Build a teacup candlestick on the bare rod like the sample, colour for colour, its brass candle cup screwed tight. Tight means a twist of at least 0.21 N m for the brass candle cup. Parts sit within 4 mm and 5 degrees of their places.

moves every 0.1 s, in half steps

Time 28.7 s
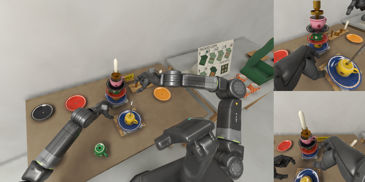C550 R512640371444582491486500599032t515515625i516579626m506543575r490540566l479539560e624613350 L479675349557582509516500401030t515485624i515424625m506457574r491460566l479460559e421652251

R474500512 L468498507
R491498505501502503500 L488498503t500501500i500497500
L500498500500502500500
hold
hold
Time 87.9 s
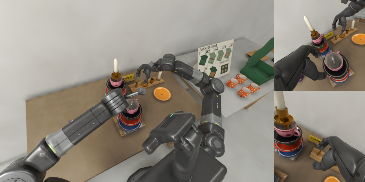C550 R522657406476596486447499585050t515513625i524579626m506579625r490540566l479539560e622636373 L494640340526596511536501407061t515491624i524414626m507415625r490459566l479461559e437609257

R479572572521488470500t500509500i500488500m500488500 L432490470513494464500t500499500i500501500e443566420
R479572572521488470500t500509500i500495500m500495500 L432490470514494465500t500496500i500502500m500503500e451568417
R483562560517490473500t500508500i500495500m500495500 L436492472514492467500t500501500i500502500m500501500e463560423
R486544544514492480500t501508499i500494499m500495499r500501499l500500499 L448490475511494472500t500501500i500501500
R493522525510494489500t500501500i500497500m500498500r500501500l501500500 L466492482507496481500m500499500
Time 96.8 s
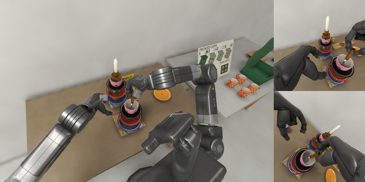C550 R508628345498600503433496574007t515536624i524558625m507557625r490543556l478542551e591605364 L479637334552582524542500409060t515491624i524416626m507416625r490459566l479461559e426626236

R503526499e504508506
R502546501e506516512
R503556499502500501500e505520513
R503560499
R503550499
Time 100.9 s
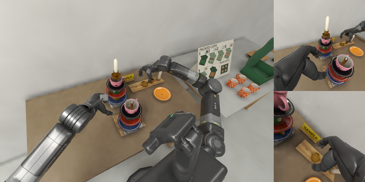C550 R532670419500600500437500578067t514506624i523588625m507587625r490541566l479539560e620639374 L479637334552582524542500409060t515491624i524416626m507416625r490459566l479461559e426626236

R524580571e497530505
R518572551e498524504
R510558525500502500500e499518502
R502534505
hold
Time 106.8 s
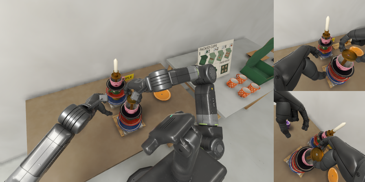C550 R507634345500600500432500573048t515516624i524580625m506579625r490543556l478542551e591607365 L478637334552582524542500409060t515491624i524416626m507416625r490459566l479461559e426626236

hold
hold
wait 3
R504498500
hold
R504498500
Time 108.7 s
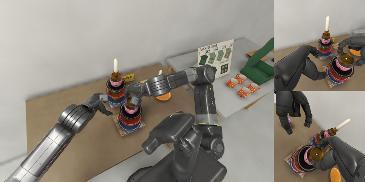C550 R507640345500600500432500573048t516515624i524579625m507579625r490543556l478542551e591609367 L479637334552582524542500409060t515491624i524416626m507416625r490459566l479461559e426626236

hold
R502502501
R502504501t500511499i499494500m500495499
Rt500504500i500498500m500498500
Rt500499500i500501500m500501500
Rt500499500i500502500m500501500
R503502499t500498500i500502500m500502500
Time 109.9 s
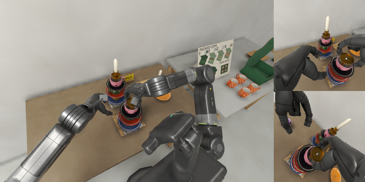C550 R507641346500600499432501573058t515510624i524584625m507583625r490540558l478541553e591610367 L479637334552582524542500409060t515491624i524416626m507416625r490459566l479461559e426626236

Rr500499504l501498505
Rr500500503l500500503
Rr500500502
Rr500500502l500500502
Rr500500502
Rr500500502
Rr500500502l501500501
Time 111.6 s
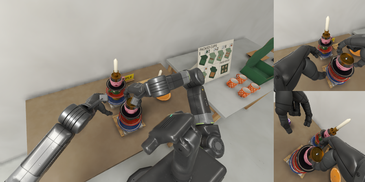C550 R508641346500600500432500573058t515510624i524584625m507583625r490540566l478539560e585619371 L479637334552582524542500409060t515491624i524416626m507416625r490459566l479461559e426626236

R504484502e511486496 L501498498500502500500
R508474511t500503500i500497500m500498500e522472491 L499498497500504500500
R520476538500502500500t500505500i500495500m500495500e550472493 L497498496500504500500
R534492565500504500500i500495500e567496503 L498498495500504500500
R543502587499506502500t499505500i500495500m500496500e568520510 L495498496500506500500
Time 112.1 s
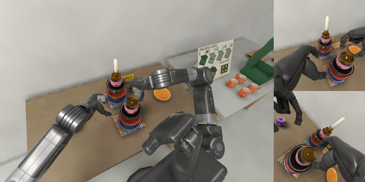C550 R512638355500600500433500574050t516514624i524579625m507579625r490540566l478539560e594615370 L478637333553582522539500408060t515491624i524416626m507416625r490459566l479461559e425627235

R545506596t499504500i500495500m500496500e565534513 L494498495500508500500
R548508600500504500500t500504500e561538511 L490498493500510500500
R549510598500504500500i500499500m500499500e558536508 L489496490500510500500
R547514597500506500500t501507499i500497500m500497500r500501498l501501498e557536505 L489496490500512500500
R546518595502506501500t500501500i500499500m499500500r500501500l501500500 L491496491502512501500
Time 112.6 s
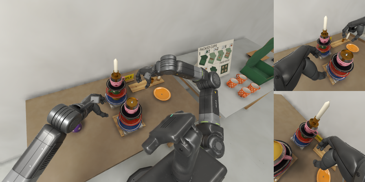C550 R523641380500600499437500577038t515521624i524574625m507575625r490540565l479539559e610624372 L475637331555582517530500405060t515491624i524416626m507416625r490459566l479461559e425629233

R546530595502506501500t500505499i500497500m500497500r500500499l500500499 L488500492500510500500
R544534594500506500500t499498500i500501500m500501500r500500501l500500501 L488498492500510500500
R544544589500506500500 L489498490500510500500
R541550586r500500501 L489498490500512500500
R539556582503504499500 L489498490500512500500
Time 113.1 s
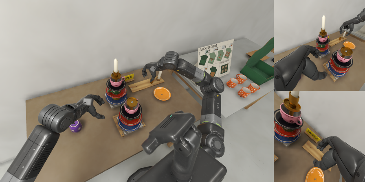C550 R534652403500600499440500580040t515520624i524574625m506575625r490540566l479539560e620634373 L472637329556582512521500402060t515491624i524416626m507416625r490459566l479461559e424632232

R538560580503506499500 L489498490500512500500
R537564577502506501500 L489498490500510500500
R538566578500506500500 L489498490500510500500
R538566578500506500500 L489498490500510500500
R537566577e512522497 L490498493500510500500
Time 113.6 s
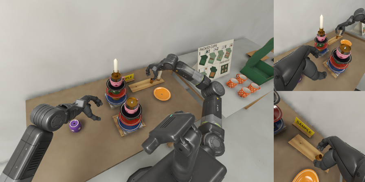C550 R543668423500600499444501583040t515520624i524574625m506575625r490540566l479539560e626642372 L469637327557582507512500401060t515491624i524416626m507416625r490459566l479461559e424634232

R535564572502504501500 L492498494500508500500
R531556565502504501500 L494498493500506500500
R525542550502504501500 L496498494500504500500
R517528535 L495498496
R508512515 L497498496500502500500
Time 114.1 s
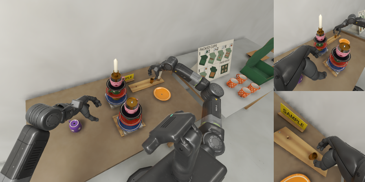C550 R550680437500600500446500584040t515520624i524574625m506575625r490540566l479539560e627646372 L467637326557582505508500400060t515491624i524416626m507416625r490459566l479461559e423634232

R503502504
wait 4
R499496497
hold
hold
R500512496
R498528495
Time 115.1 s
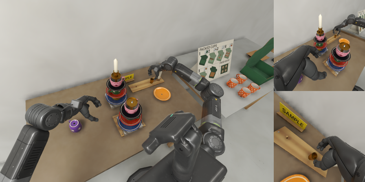C550 R549681436500600500446500584040t515520624i524574625m506575625r490540566l479539560e627647372 L467637326557582504508500400060t515491624i524416626m507416625r490459566l479461559e423634232

R500540496
R501536498500502500500
R501524498
hold
hold
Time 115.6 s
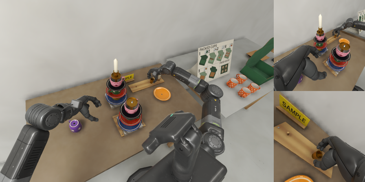C550 R549689436500600500446500584040t515520624i524574625m506575625r490540566l479539560e628649372 L467637326557582504508500400060t515491624i524416626m507416625r490459566l479461559e423634232

Rt500502500i500498500m500498500
Rt500508500i500492500m500492500
Rt500511500i500489500m500489500 L501498498
Rt500510500i500490500m500489500
Rt501502500i500500499m500501500l500500499
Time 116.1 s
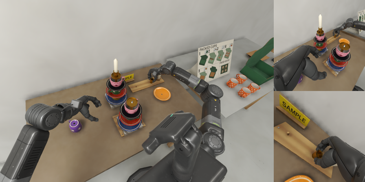C550 R549689436500600500446500584024t515527625i524565626m507566626r490540566l479539560e628649372 L467637326557582504508500400060t515491624i524416626m507416625r490459566l479461559e423634232

Rt501511497i499496498m500497498r500500497l500500498
Rt502520493i498493497m499493496l501500497
Ri498491498m499491497r500500497
Ri499489498m500490497r500500497l501501497
Rt501516495r500500497
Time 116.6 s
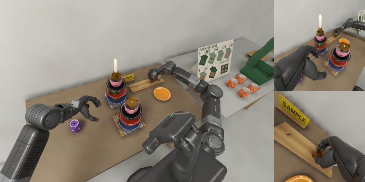C550 R549689436500600500446500584021t516530623i524566625m506567625r490540562l479540556e628649372 L467637326557582504508500400060t515491624i524416626m507416625r490459566l479461559e423634232

Ri499489497r500500497l500500498
Rt501517495r500500497l500500498
hold
Ri498491497r500501497l500501498
R501488498
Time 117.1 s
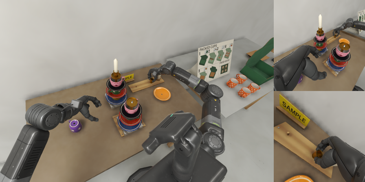C550 R549689436500600500446500584021t515529624i524565625m507566625r490541558l479541553e628649372 L467637326557582504508500400060t515491624i524416626m507416625r490459566l479461559e423634232

R501472498
R495454487500496500500t501518494r499501499l500501499
R485444466500492500500
R474438443500488500500
R467436425500484500500r500501499l500500499
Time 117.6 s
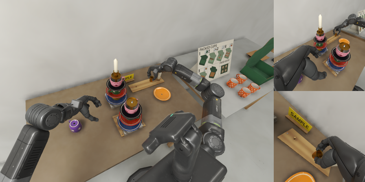C550 R546677429500600500441500581021t515529624i524565625m507566625r490542557l478542552e628646371 L467637326557582504508500400060t515491624i524416626m507416625r490459566l479461559e423634232

R463436414500480500500
R460434411500480500500
R459434410500480500500e488468501
R459434410500478500500e483468503
R459434408500478500500
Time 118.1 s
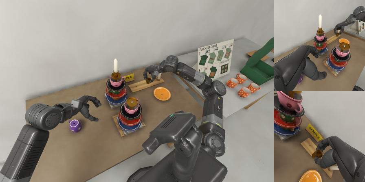C550 R535661407500600501428499569021t515529624i524565625m507566625r490542556l478542551e626640371 L467637326557582504508500400060t515491624i524416626m507416625r490459566l479461559e423634232

R460438411498480499500
R460436412498480499500
R460434411498480499500
R460436411500478500500
R460434411499478502500
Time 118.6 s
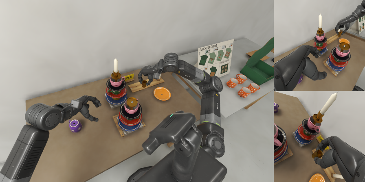C550 R525646385500600500417500555021t515529624i524565625m507566625r490542556l478542551e618632373 L467637326557582504508500400060t515491624i524416626m507416625r490459566l479461559e423634232

R460436411499480502500
R460434411500480500500e451454497 Le500500500
R460436411500480500500e450452494
R462434411500480500500e444452491
R460438411498478499500e441456490
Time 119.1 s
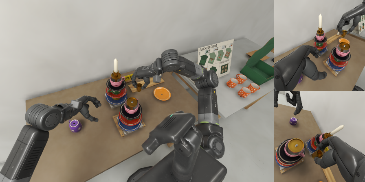C550 R515630362500600500408500540021t515529624i524565625m507566625r490542556l478542551e605621372 L467637326557582504508500400060t515491624i524416626m507416625r490459566l479461559e423635232

R459436408500478500500
R465456415500478500500
R470486428499478502500t500518494m499491496r500501500
R481514451499482502500
R491532476499488502500
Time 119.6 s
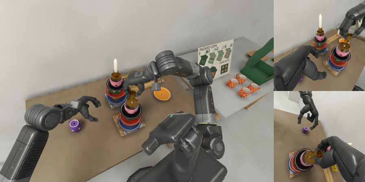C550 R507626345500600500403500523021t514529623i524565625m506566625r490543556l478542551e593614370 L467638326557582504508500400060t515491624i524416626m507416625r490459566l479461559e423634232

R501528494
R504516500
hold
R503498499
hold
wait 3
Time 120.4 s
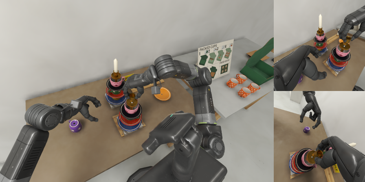C550 R507629345500600500402500522021t514529623i524565625m506566625r490543556l478542551e594617371 L467637326557582504508500400060t515491624i524416626m507416625r490459566l479461559e423634232

R504498500
hold
hold
hold
R504506502497500501500
R507514503496500503500
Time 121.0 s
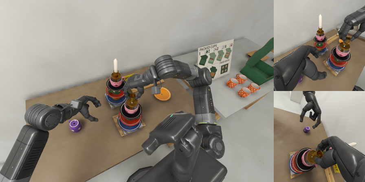C550 R507630345499600499402500522021t514529623i524565625m506566625r490543556l478542551e594617371 L467637326557582504508500400060t515491624i524416626m507416625r490459566l479461559e423634232

R508518502
R504514500
R503508499
hold
hold
hold
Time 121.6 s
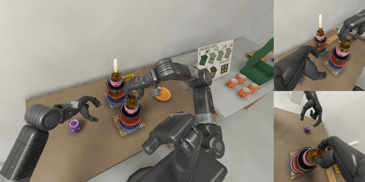C550 R508633345498600498402499522021t514529623i524565625m506566624r490543556l478542551e596620372 L467637326557582504508500400060t515491624i524416626m507416625r490459566l479461559e423634232

R502500501501514498500t500515496i499492498m500492497
R502500501504532497500t500513497i499493499m500493498
R503500499502562496500t500511497i499494499m500494498e486452478
R503502499502586496500t500511497
R504502502501602498500t500510497i499495498
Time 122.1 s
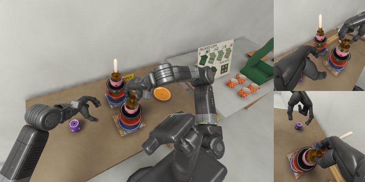C550 R507633345500600499417500556022t514529624i524565625m506566625r490543556l478542551e593612368 L467637326557582504508500400060t515491624i524416626m507416625r490459566l479461559e423634232

R504500502501604498500m500495498
R504500500501604498500t500509498e451422439
R504500500501604498500i499496499e448422431
R506500501503604499500e450426423
R506500501501604498500e441444428
